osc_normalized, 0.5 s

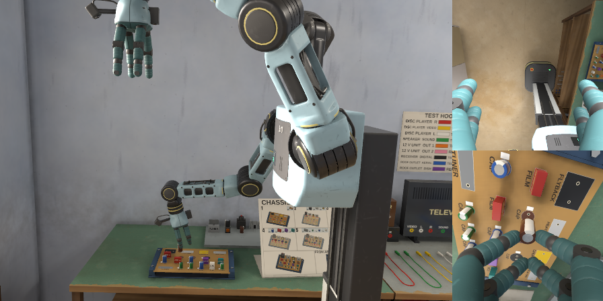R 393 -444 93, -24 -5 -97, 21 -98 0, 14, tips 18 -15 131, 19 15 131, -19 6 131, -19 -6 131. L 460 181 730, 0 0 -100, 0 -100 0, 112, tips 19 66 131, 19 -66 131, -19 -66 131, -19 66 131. Base. Camera 308 956 702, -5 -98 -17, -100 4 3

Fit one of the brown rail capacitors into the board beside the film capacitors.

[-0.024, -0.010, -0.098, 0.022, -0.034, -0.002, 1.00, 0.000, 0.000, 0.000, 0.000, 0.000, 0.000, 0.000, 0.000, 0.000, 0.000, 0.000, 0.000, -0.002, 0.000, 0.001, 0.000, 0.000, 0.000, -1.00, 0.000, 0.000, 0.000, 0.000, 0.000, 0.000, 0.000, 0.000, 0.000, 0.000, 0.000, 0.000, 0.000, 0.000, 0.000]
